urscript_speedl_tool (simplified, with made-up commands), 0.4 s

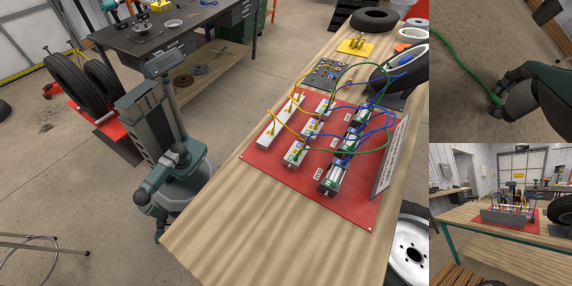R -526 1556 349, -2 100 3, -49 1 -87, 23, tips 15 27 124, 24 65 125, 6 66 125. Base. Camera 1570, -7 78 62, 100 8 0

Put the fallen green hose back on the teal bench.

speedl(in_tool([0.000, 0.000, 0.000, 0.00, 0.00, 0.00]), a=5)
rq_move(240)
set_thumb([0.002, 0.020, -0.004])
set_index([-0.002, -0.008, -0.001])
set_middle([0.000, -0.008, -0.003])
set_base([0.000, 0.000, 0.000])
